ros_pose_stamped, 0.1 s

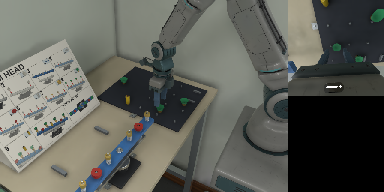R 471 -23 64, -1 1 -100, 0 -100 -1, 46. Base. Camera 97 761 738, 40 -69 -60, -86 -51 2
pose: {position: {x: 0.4712, y: -0.0234, z: 0.0637}, orientation: {x: -1.000, y: 0.002, z: 0.005, w: 0.003}}
gripper: {position: 0.0457}
base: {forward: 0.0000, left: 0.0000, turn_left: 0.000}

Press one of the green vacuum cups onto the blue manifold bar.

pose: {position: {x: 0.4716, y: -0.0262, z: 0.0566}, orientation: {x: -1.000, y: 0.001, z: 0.003, w: 0.002}}
base: {forward: 0.0000, left: 0.0001, turn_left: 0.000}
